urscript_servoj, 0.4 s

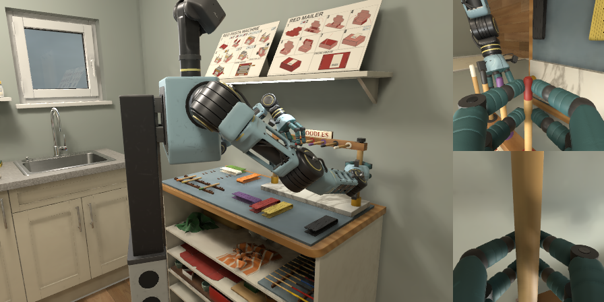R joints 49 5 -57 40 -6 23 -42, 703 47 1059, 69 72 0, -72 69 0, 5, tips 19 -10 131, 19 11 131, -19 10 131, -19 -10 131. L joints 27 31 -5 109 71 -94 -34, 514 180 1151, 30 -64 -71, -31 64 -71, 4, tips 19 9 131, 19 -10 131, -19 -10 131, -19 10 130. Torso joints 841. Base. Camera -85 -911 1368, 25 95 -20, 96 -26 -2
servoj([0.8560, 0.0863, -0.9883, 0.6991, -0.1131, 0.3997, -0.7408]) # right
rq_move(244) # right
set_thumb([0.019, -0.010, 0.131]) # right
set_index([0.019, 0.011, 0.131]) # right
set_middle([-0.019, 0.010, 0.131]) # right
set_ring([-0.019, -0.010, 0.131]) # right
servoj([0.4639, 0.5480, -0.0789, 1.9018, 1.2464, -1.6460, -0.5989]) # left
rq_move(247) # left
set_thumb([0.019, 0.009, 0.131]) # left
set_index([0.019, -0.010, 0.131]) # left
set_middle([-0.019, -0.010, 0.131]) # left
set_ring([-0.019, 0.010, 0.130]) # left
set_torso([0.841])
set_base([0.000, 0.000, 0.0000])

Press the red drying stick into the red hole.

servoj([0.8580, 0.0827, -0.9884, 0.6923, -0.1132, 0.4028, -0.7412]) # right
set_middle([-0.019, 0.010, 0.132]) # right
servoj([0.5352, 0.5411, -0.0928, 1.7905, 1.2632, -1.6613, -0.6225]) # left
rq_move(255) # left
set_thumb([0.019, -0.010, 0.121]) # left
set_index([0.019, 0.018, 0.114]) # left
set_middle([-0.019, 0.017, 0.114]) # left
set_ring([-0.019, -0.016, 0.115]) # left
set_base([0.000, 0.000, -0.0002])
